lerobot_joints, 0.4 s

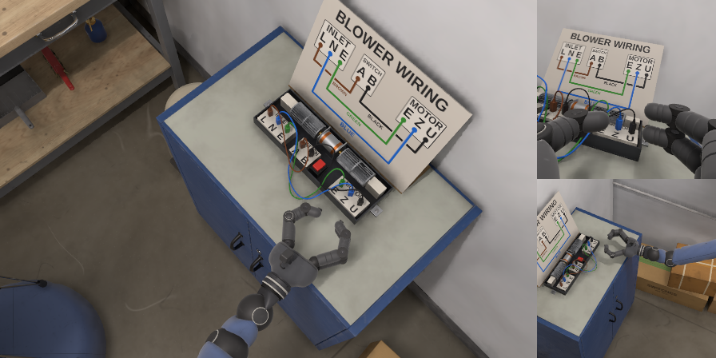R joints 11 63 -43 87 34 -1 146, 868 -641 116, 100 1 2, 1 -99 14, 40, tips 0 -32 159, 15 30 160, -15 31 160. Torso joints 902. Base. Camera 536 -736 1184, 28 23 -93, 63 -77 0
{"j1.pos": 11.2, "j2.pos": 62.5, "j3.pos": -43.3, "j4.pos": 86.8, "j5.pos": 34.2, "j6.pos": -1.4, "j7.pos": 146.4, "grip.pos": 26, "thumb_x.pos": 0.0, "thumb_y.pos": -32.0, "thumb_z.pos": 159.0, "index_x.pos": 15.2, "index_y.pos": 30.4, "index_z.pos": 160.2, "middle_x.pos": -15.2, "middle_y.pos": 30.9, "middle_z.pos": 160.5, "t1.pos": 902.1, "forward.pos": 0.0, "left.pos": 0.0, "turn_left.pos": 0.0}

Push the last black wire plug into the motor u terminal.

{"j1.pos": 7.3, "j2.pos": 66.7, "j3.pos": -42.2, "j4.pos": 101.3, "j5.pos": 32.9, "j6.pos": -23.5, "j7.pos": 150.4, "grip.pos": 26, "thumb_x.pos": 0.0, "thumb_y.pos": -32.0, "thumb_z.pos": 159.0, "index_x.pos": 15.2, "index_y.pos": 30.0, "index_z.pos": 159.9, "middle_x.pos": -15.2, "middle_y.pos": 30.9, "middle_z.pos": 160.4, "t1.pos": 902.5, "forward.pos": 0.0, "left.pos": 0.1, "turn_left.pos": 0.0}
